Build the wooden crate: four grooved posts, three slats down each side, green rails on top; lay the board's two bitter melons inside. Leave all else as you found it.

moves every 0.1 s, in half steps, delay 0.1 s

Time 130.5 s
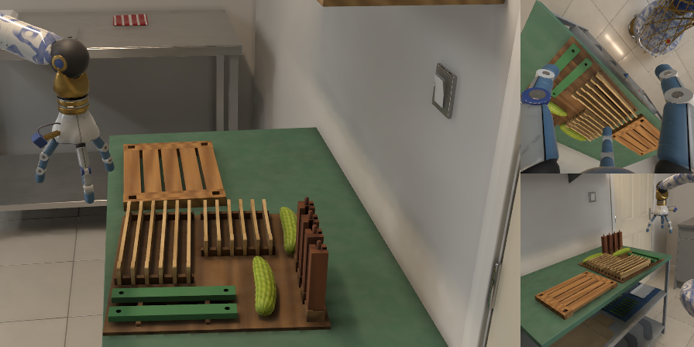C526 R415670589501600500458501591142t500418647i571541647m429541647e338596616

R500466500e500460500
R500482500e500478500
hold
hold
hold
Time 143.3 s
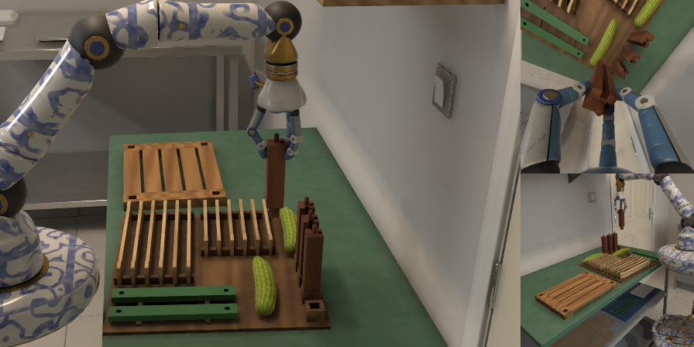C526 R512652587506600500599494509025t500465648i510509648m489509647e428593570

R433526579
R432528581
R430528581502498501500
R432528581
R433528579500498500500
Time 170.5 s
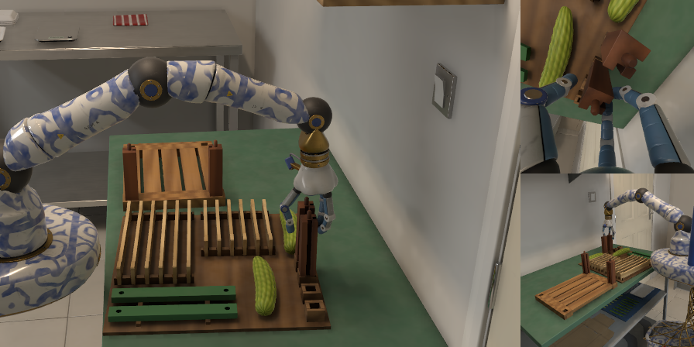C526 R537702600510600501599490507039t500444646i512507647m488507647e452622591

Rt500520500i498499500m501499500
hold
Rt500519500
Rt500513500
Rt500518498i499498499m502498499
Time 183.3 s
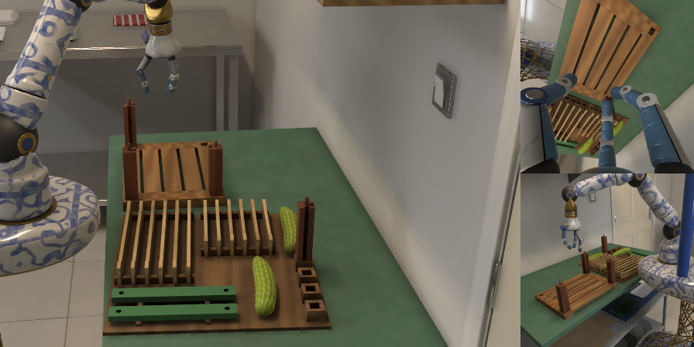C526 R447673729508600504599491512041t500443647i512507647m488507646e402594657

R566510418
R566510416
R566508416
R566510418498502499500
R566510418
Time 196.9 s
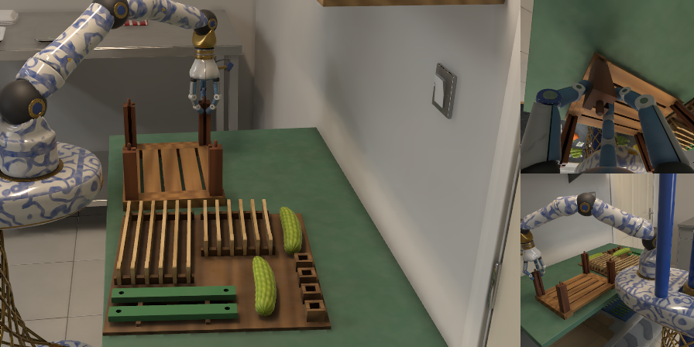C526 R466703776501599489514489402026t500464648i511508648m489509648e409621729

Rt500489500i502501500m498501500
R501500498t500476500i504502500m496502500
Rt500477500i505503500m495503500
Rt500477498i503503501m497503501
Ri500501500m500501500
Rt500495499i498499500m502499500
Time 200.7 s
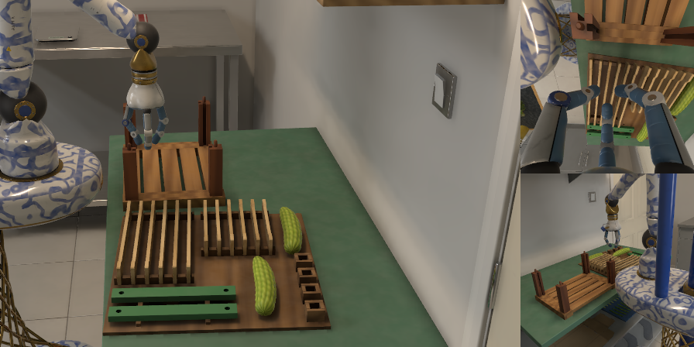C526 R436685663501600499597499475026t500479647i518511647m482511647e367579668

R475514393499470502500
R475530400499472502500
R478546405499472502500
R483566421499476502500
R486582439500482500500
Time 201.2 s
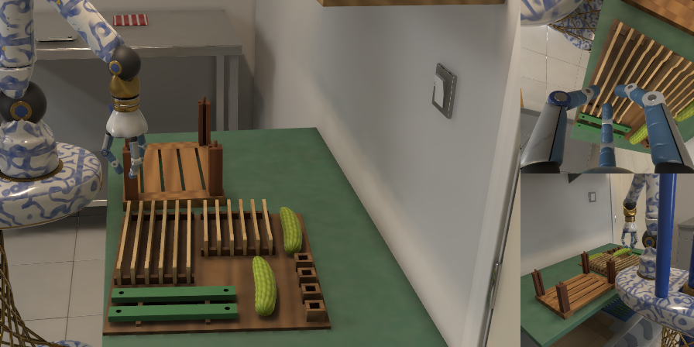C526 R430695638500600501600500502026t500479647i518511647m482511647e375580667

R492586460500490500500
R496582473498494499500
R498566487
R499548496498500499500
R501526498e531512501
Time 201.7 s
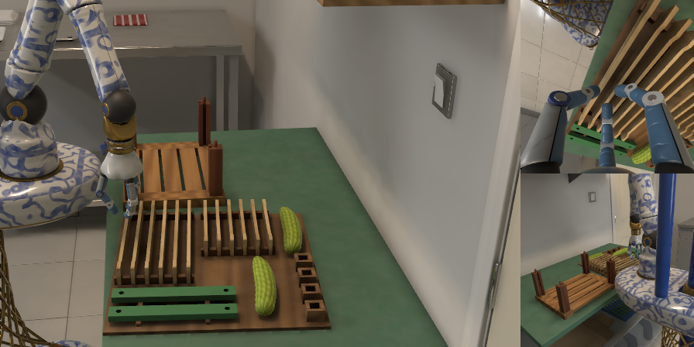C526 R428714632500600500600500508026t500479647i518511647m482511647e396585666

hold
R500500500
hold
hold
hold
R500500500
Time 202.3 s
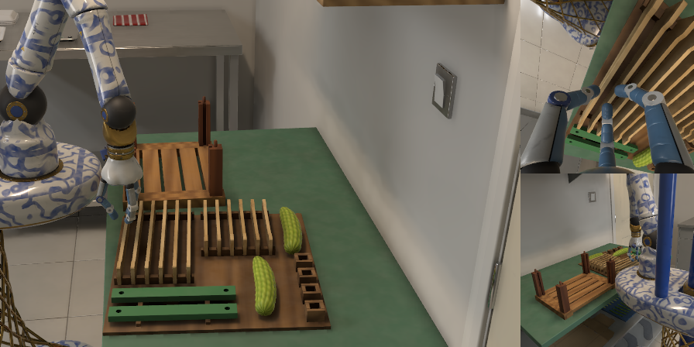C526 R428715632500600500600500507026t500479647i518511647m482511647e397586666

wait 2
R501518498
R503536499
R503544499
R501542498
R500536500
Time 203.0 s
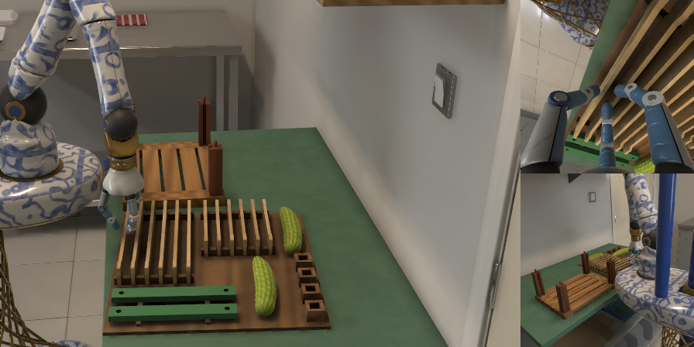C526 R429724632500600500600500507026t500479647i518511647m482511647e405590663

R500530500
R500524500
R500516500
R500508500
R500502500
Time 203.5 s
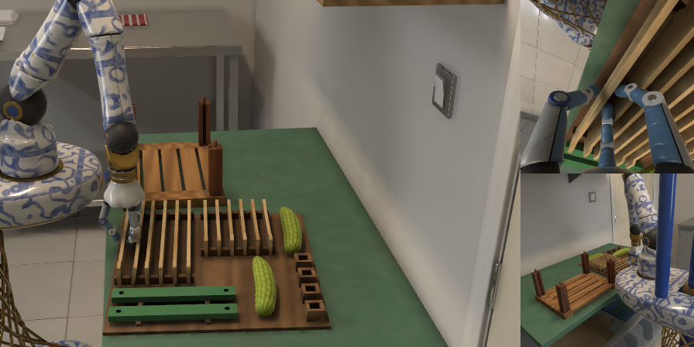C526 R429729631500600500600500507026t500479647i518511647m482511647e409593660

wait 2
Rt500506500i495497500m505497500
Rt500511500i490495500m510494500
Rt500506497i492496496m508495496
Rt500515493i481489489m519489489
Rt500522486i475484480m526484480
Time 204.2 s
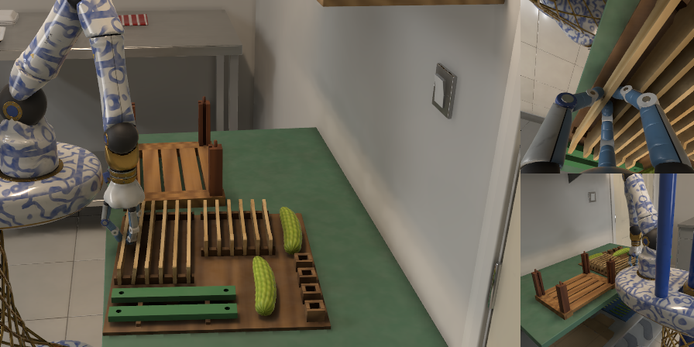C526 R429730631500600500600500507010t500486646i510507645m490507645e410593659

Rt500525485i478485483
R500498500i479485482m522485482
R500496500t500523486
R500482500
R500464500
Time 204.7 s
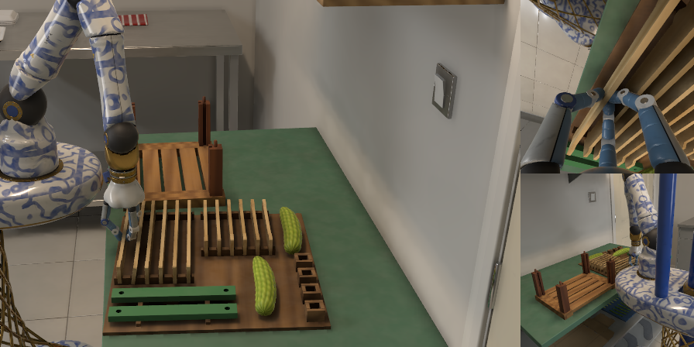C526 R429729631500600500600500507002t500487645i505506643m495506643e408592660

R500440500
R500418500
R503402503
R507392511
R513396525
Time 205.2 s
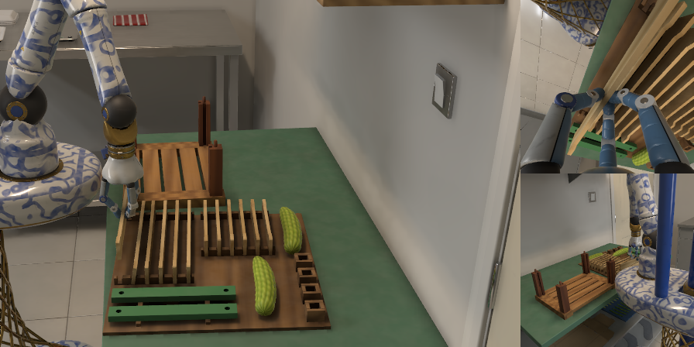C526 R429709632501600500600499507002t500487645i506506643m495506643e388583668

R518402543
R526418563499498502500
R533434580
R538454592500498500500
R540470599500498500500
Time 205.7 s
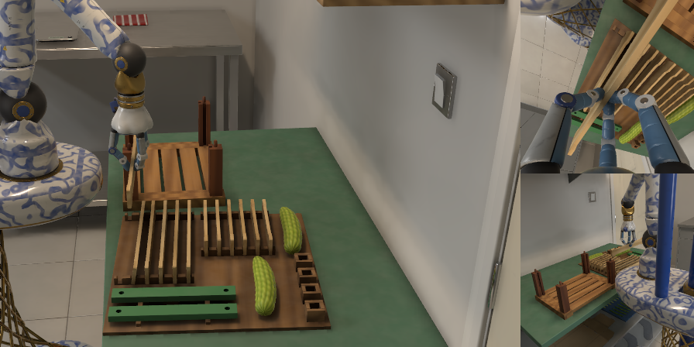C526 R434688645500600500600500508002t500487645i506506643m495506643e371580667

R541480601
R544484604502496501500
R544486604
R542488606
R542488606503498499500
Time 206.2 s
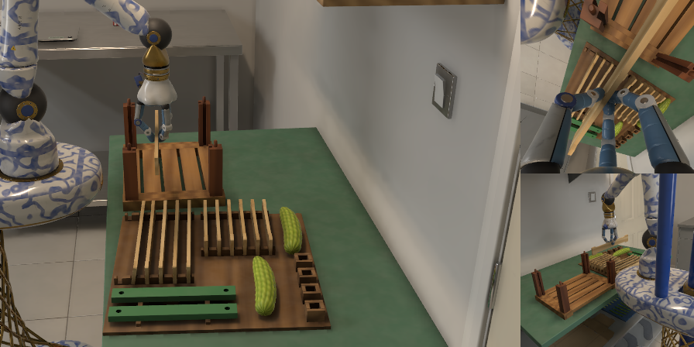C526 R447682675500600499599500510002t500487645i506506643m495506643e377580673

R542488606503496499500
R542488606
R543488608502498501500
R543488604
R542488606503498499500
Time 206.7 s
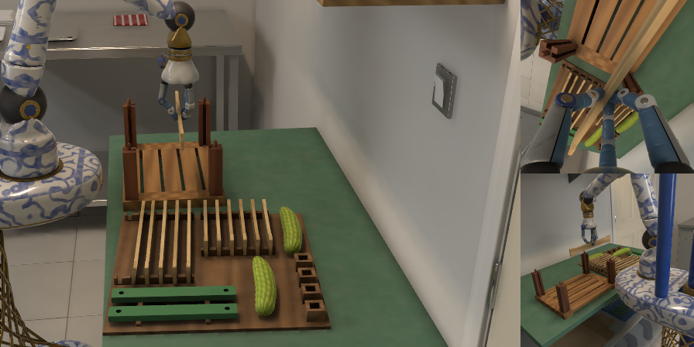C526 R458678702499600499599501513002t500487645i506506643m495506643e388584684

R541488603503496499500
R539490601
R537492589
R531496579501498498500e531530548
R526510563e527528542
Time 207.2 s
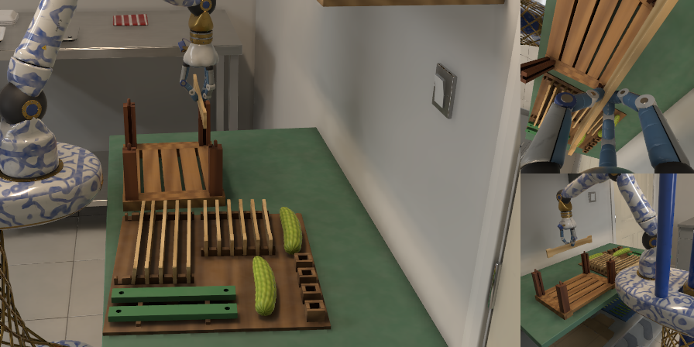C526 R468675728499600500599501514002t500487645i506506643m495506643e399591697

R521530553e526528538
R516544536
R507544519
R502532507
R500514500
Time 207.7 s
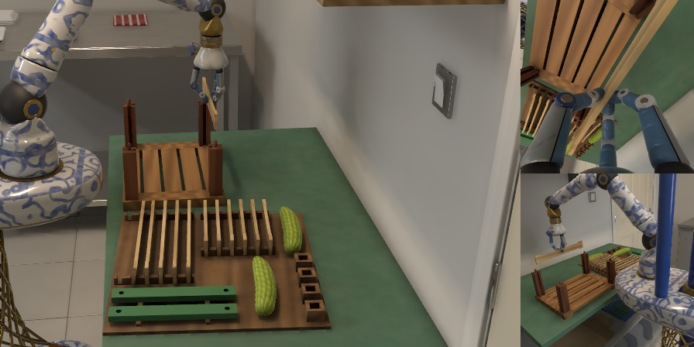C526 R473684738500600499599500515002t500487645i506506643m495506643e404597704

hold
R500500500
R500500500
hold
hold
hold
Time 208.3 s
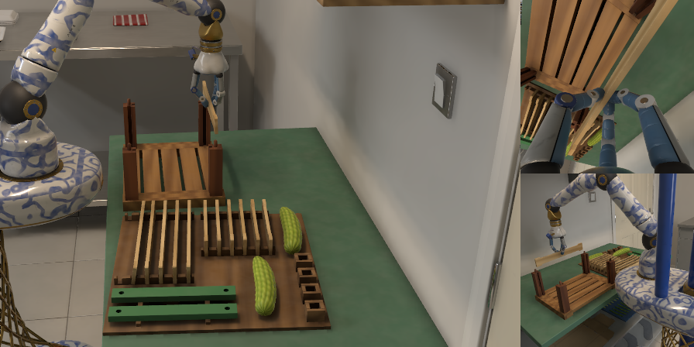C526 R473685738500600500599500515002t500487645i506506643m495506643e404597704

hold
R499510497504500501500
R497520495506500502500
R497524497
R498524499
R500520500
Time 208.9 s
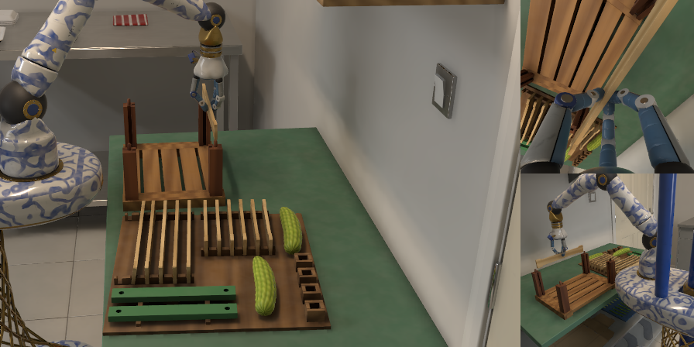C526 R472689738499600502599500515002t500487645i506506643m495506643e405597704

R503514499
R501510498
R498512499
R498514499
R500516500
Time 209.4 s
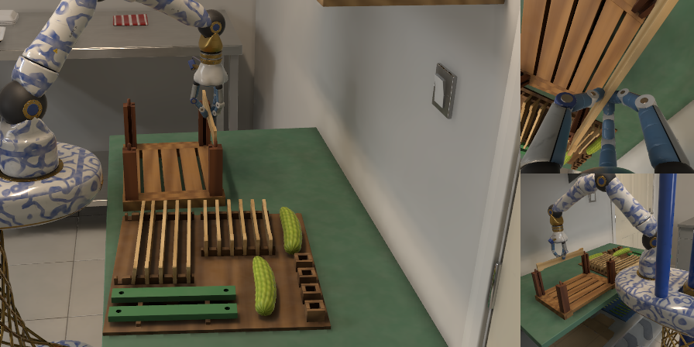C526 R472693738500600502599500515002t500487645i505506642m495506643e406598705

R500512500
hold
hold
hold
R500516500
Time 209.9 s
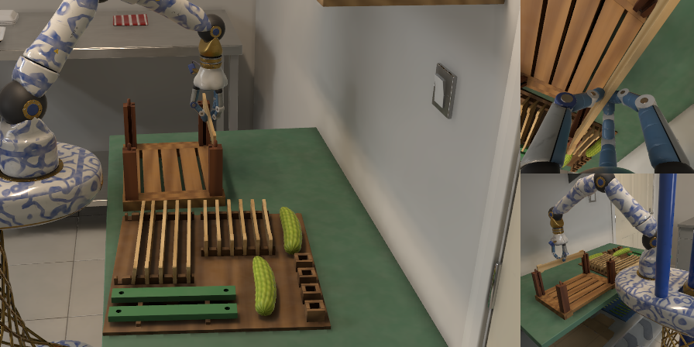C526 R472695738500600502599500515002t500487645i505506642m495506643e406599705

R500536500
R500554500
R500564500
R498570499
R500570500
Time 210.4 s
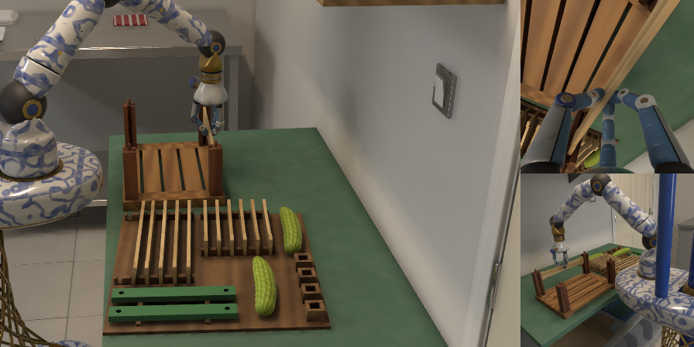C526 R472710738499600502599500515002t500488645i505506642m495506643e411604708

R500566500500500500500
R498558499
R498544499
R498530499
R500520500
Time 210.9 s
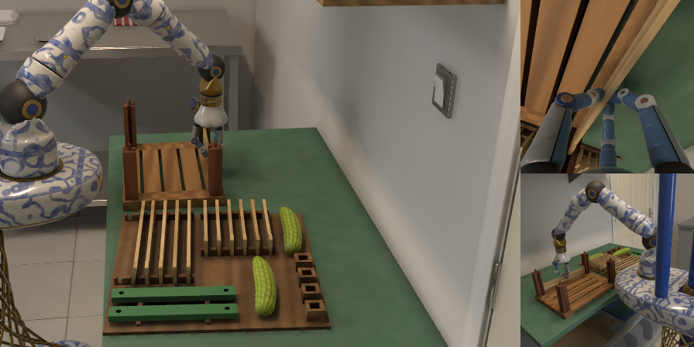C526 R472724738499600502599501515002t500488645i505506643m495506643e416610711

R500514500
R500508500
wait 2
Rt500512494i488492492m511492492
Rt500499500i499500500m501500500
Ri501500500m499500500
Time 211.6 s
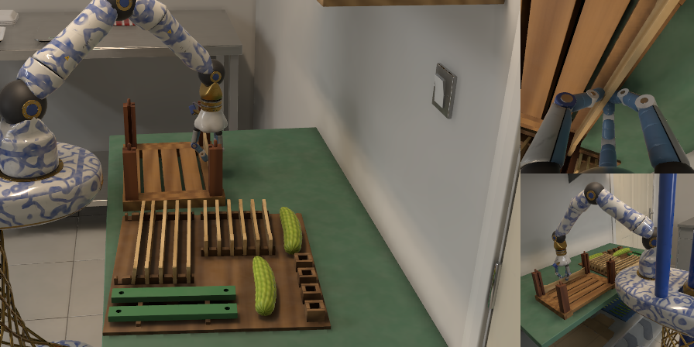C526 R472726738499600502599500515003t500487646i506506643m495506643e417611711

Rt500499500i501500500m499500500
Rt500499499i501500499m499500499
Rt500498499i502501499m498501499
Rt500494500i507502501m492503501
Ri510503503m489503503
Rt500496501
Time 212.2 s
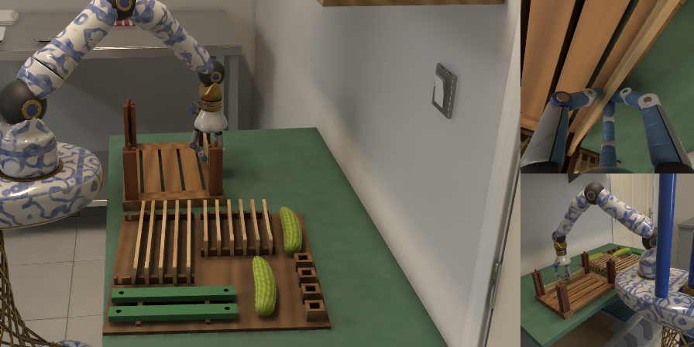C526 R472726738499600502599500515012t500483645i509508643m491508643e417611711

Rt500499501m495501502
R500488500
R500470500i501500501
R501448498
R499430496
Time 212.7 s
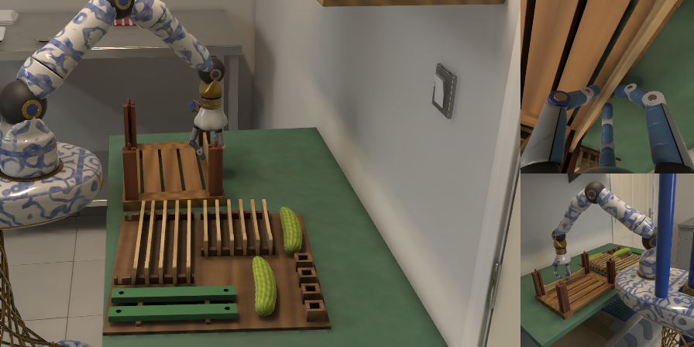C526 R472722738499600502599500515025t500479647i518511646m482510646e414608710

R495418488
R491412474
R485420453500502500500
R478440432
R472464416499502502500
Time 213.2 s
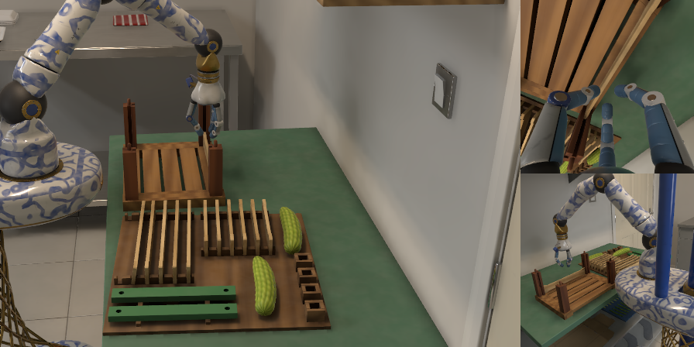C526 R470701731500600503599499514025t500479647i518510647m482510646e405596700

R469486406
R468504404497502501500
R469514406
R469518406497502501500
R469518406
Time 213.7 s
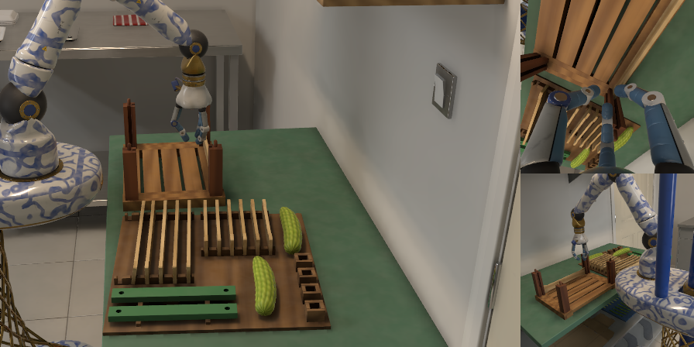C526 R462699708500600502599500513025t500479647i518510647m482510646e399589690

R468518408497502501500
R468518408
R469520406
R469520406500502500500
R467520406e497496478
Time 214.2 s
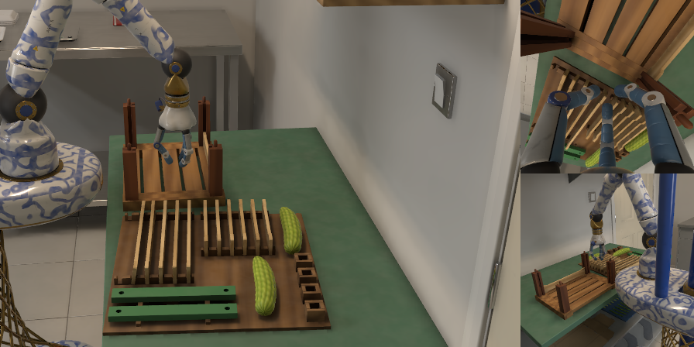C526 R453705681500600502599500511025t500479647i518510647m482510646e395586679

R467518406497502501500
R469518406497502501500
R471520407498502499500
R469520406498502499500
R466520407
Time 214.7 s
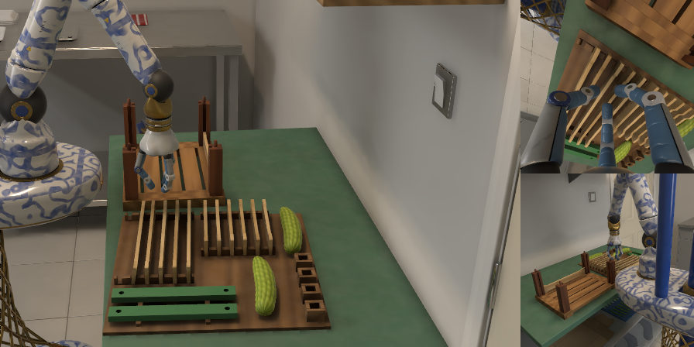C526 R444711656500600501600500510025t500479647i518510647m482510646e397585672

R470518411497502501500
R473516420
R479514435498502499500
R484510451498502499500
R489506469
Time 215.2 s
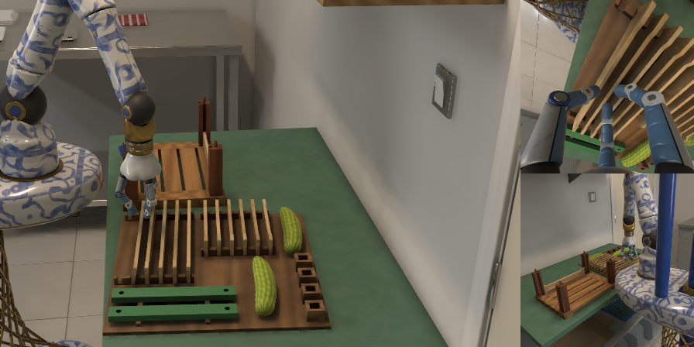C526 R437715634500600501600500508025t500479647i518510647m482510646e400587664

hold
hold
hold
R500500500
hold
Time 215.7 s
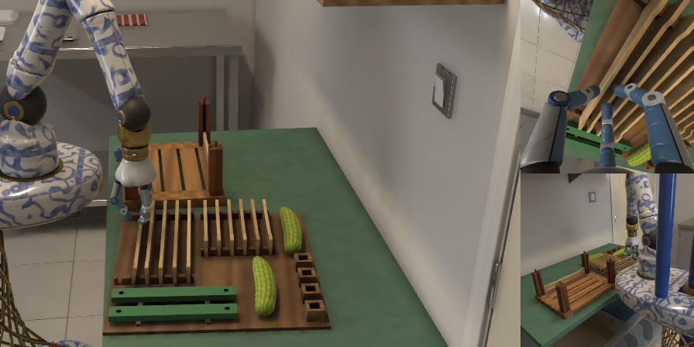C526 R436716632500600500600500508025t500479647i518510647m482510646e400587663

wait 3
R502518501
R506536502
R506542500501500498500
R503540499
R498534499
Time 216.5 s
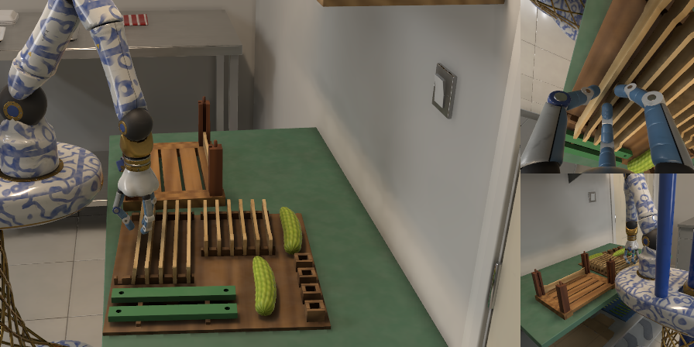C526 R437724632501600500600499507025t500479647i518510647m482510646e407591660

R500528500
R497522501
R496516501
R496508501
R498502499
